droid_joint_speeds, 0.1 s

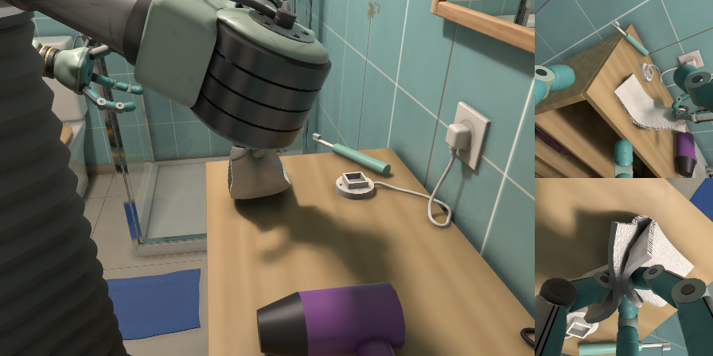R joints 31 65 -41 122 103 -109 31, 381 -341 959, 7 7 -100, 64 76 10, 7, tips 0 -8 147, 9 6 147, -10 11 146. L joints 11 33 -52 134 19 -51 -142, 398 -10 1005, 64 -70 -33, 22 -25 94, 89, tips 0 53 147, 46 -26 147, -45 -27 147. Torso joints 494. Camera -109 -752 1288, 67 53 -51, 61 -79 -2

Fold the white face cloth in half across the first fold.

[-0.50, 0.37, 0.18, 0.06, -0.25, 0.59, -0.41, 0.71, 0.000, 0.000, 0.000, 0.000, 0.000, 0.000, 0.000, 0.000, 0.000, 0.00, 0.00, 0.00, 0.00, 0.00, 0.00, 0.00, 0.37, 0.000, 0.000, 0.000, 0.000, 0.000, 0.000, 0.000, 0.000, 0.000, 0.000]
